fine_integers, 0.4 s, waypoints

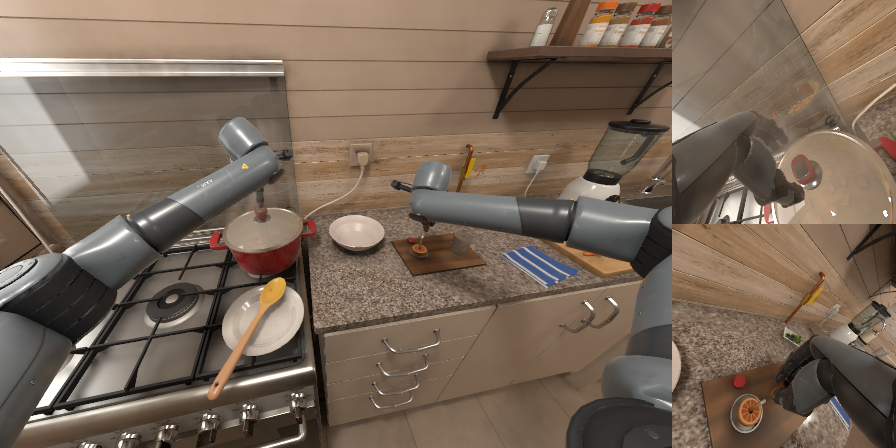R 622 -450 135, 5 -7 -100, 55 -83 9, 5, tips 17 35 123, 24 58 124, 6 56 124, -14 43 56. L 760 45 226, 12 3 -99, -97 -19 -12, 62, tips 17 -7 124, 27 -86 125, 6 -86 125, -16 -86 121. Base. Head -15 34. Camera 135 -23 522, 80 -22 -56, -26 -97 0
62217,-44960,13531,29271,8809,354,527,1728,3504,12286,2445,5753,12440,560,5609,12418,-1358,4295,5611,76027,4506,22645,-23513,19337,-1090,6197,1694,-738,12389,2710,-8562,12469,560,-8609,12465,-1609,-8598,12106,0,0,0,-2629,5947

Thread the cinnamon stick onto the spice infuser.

62168,-44482,13431,29231,9043,326,0,1797,4418,11985,2445,5266,12286,560,5155,12228,-1338,4305,5613,76033,4482,22645,-23511,19334,-1088,6205,1701,-712,12389,2702,-8578,12469,560,-8594,12462,-1625,-8581,12105,3,1,-3,-2613,5947
